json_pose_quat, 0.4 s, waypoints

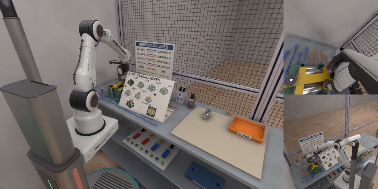R 661 165 148, 1 0 -100, 75 66 0, 39, tips 21 38 177, 34 96 178, 9 100 179, -14 57 94, -30 55 85. Base. Camera -409 -561 640, 80 39 -45, 43 -90 -2
{"arm": {"position": [0.661, 0.165, 0.148], "rotation": [0.003, 0.411, 0.911, -0.001], "gripper": 0.039, "thumb": [0.021, 0.038, 0.177], "index": [0.034, 0.096, 0.178], "middle": [0.009, 0.100, 0.179], "ring": [-0.014, 0.057, 0.094], "little": [-0.030, 0.055, 0.085]}, "base": [0.000, 0.000, 0.000]}

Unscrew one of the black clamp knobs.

{"arm": {"position": [0.699, 0.151, 0.145], "rotation": [-0.001, 0.409, 0.912, -0.004], "gripper": 0.036, "index": [0.034, 0.095, 0.178], "middle": [0.009, 0.095, 0.178]}, "base": [0.000, 0.000, -0.001]}
